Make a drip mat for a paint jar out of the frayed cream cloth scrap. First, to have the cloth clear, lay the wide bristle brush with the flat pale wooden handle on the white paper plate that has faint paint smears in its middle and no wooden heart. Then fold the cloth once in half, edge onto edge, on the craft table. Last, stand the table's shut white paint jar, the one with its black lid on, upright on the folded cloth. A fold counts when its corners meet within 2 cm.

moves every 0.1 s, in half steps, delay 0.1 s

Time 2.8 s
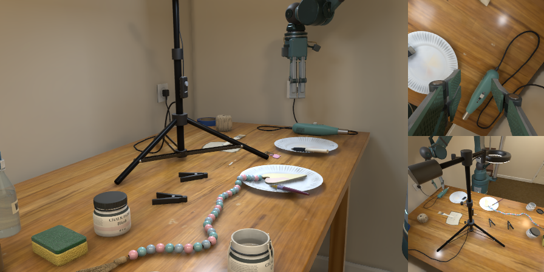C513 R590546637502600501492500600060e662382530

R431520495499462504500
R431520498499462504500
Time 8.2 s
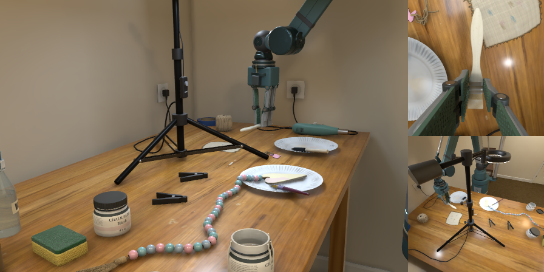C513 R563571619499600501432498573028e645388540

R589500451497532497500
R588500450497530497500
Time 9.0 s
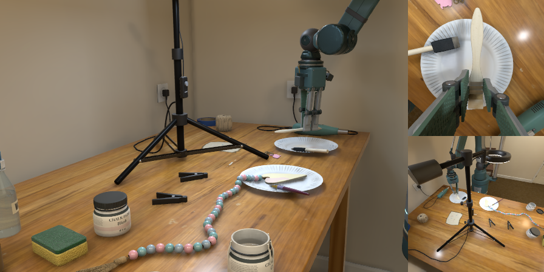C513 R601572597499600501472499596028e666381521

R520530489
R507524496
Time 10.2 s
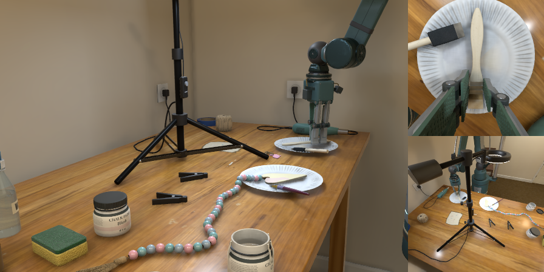C513 R604584595500600501477499597028e657383532

R500508500
hold
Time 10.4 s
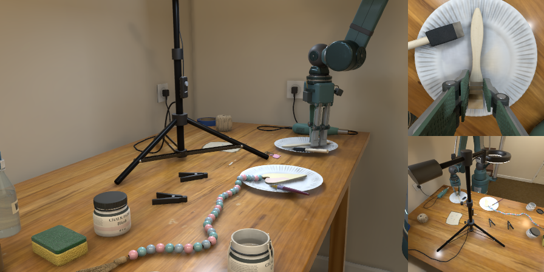C513 R605585595499600500477500597028e656384533

hold
hold
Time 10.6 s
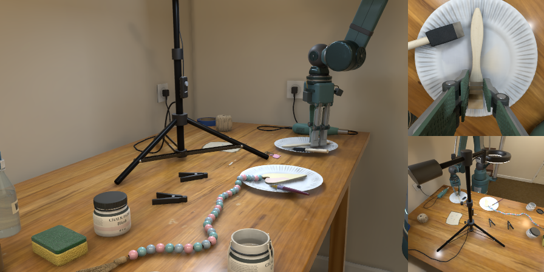C513 R605585595499600500477500597032e656384533

hold
hold
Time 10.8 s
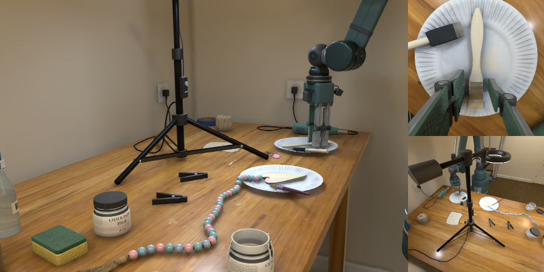C513 R605585595499600500477500597048e656384533

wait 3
R500492500
R500480500
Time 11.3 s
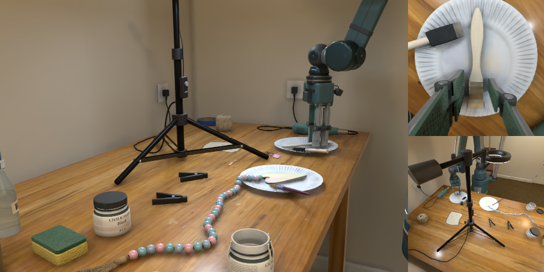C513 R604585595499600500477500597048e657384532

R494462500501500499500
R484452498500498497488
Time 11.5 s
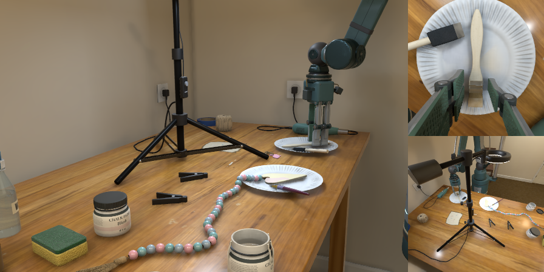C513 R604581595500600500477500597048e660382528

R469456500500488500500
R452470503501476501500
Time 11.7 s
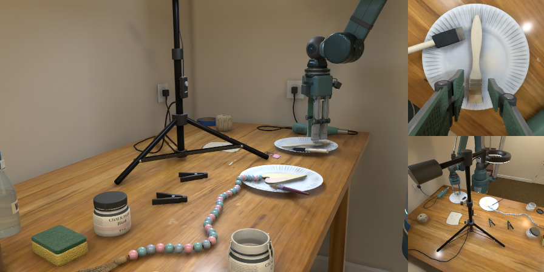C513 R602576595501600500475501597048e663381524

R439484501500470500500
R429496502499468501500
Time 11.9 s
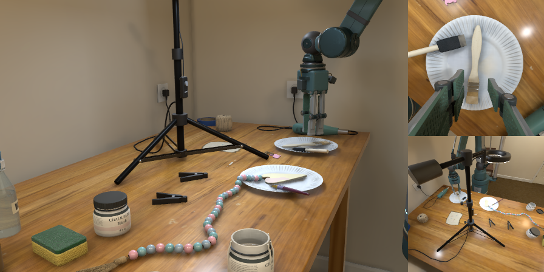C513 R596573595501600500465500594038e662382524

R425500504500466503500
R422500504500466503500
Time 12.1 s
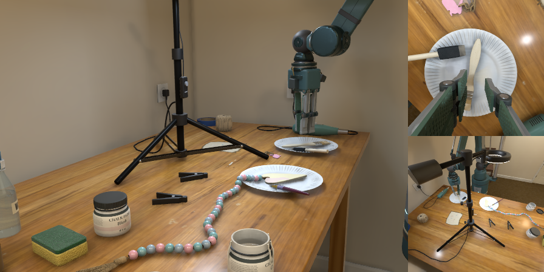C513 R588573595502600500453501588036e657383526

R424502502499466504500
R422502504497466503500
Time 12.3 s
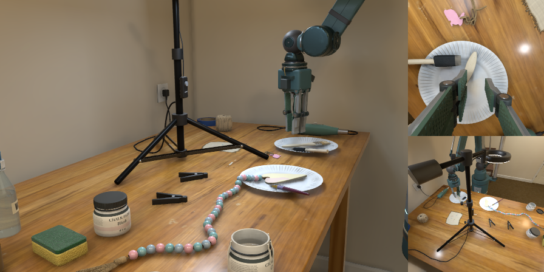C513 R579572596502600501442501581036e653384529

R424500502497466503500
R422502504499466504500
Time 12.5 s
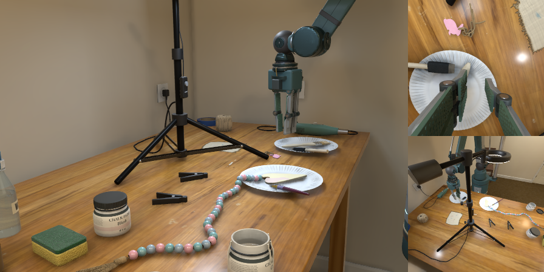C513 R571573596502600500432501573036e648385531

R422502504500466503500
R424502505500466503500
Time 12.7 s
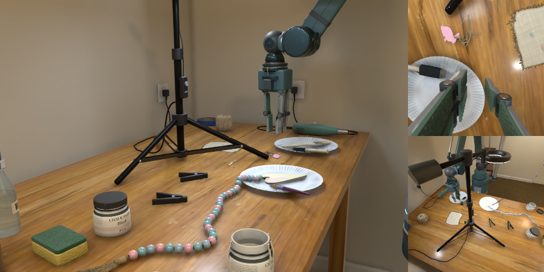C513 R562573596502600500423501563036e643386533

R425502504499466504500
R426502502499466504500
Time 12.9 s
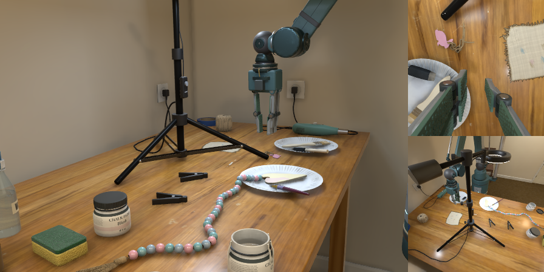C513 R554573597502600500415502553036e638388535

R429506502500466503500
R438514502500470503500
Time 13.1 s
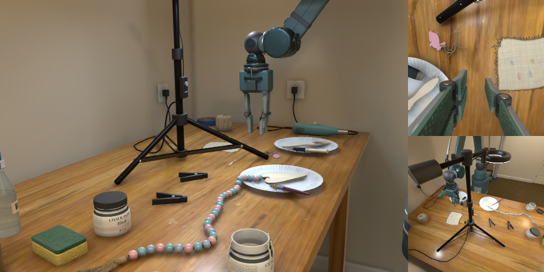C513 R545573597502600500409502541036e634390536

R455530503500480503500
R475542503500492503500
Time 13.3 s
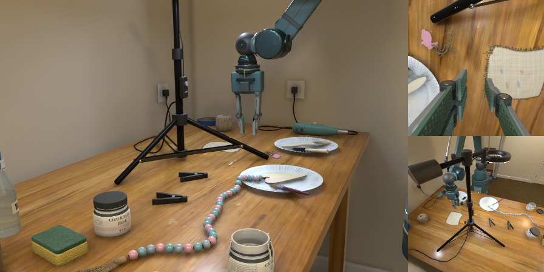C513 R539575597502600500405502531036e628392539

R489538500
R497524500
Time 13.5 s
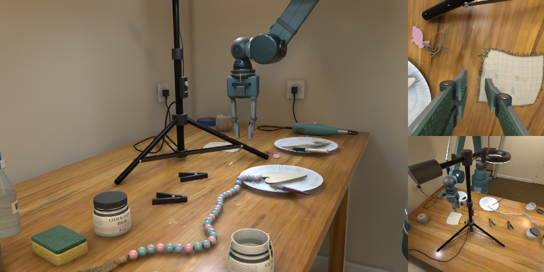C513 R537580597501600500404501529036e625394541

R503510500
hold
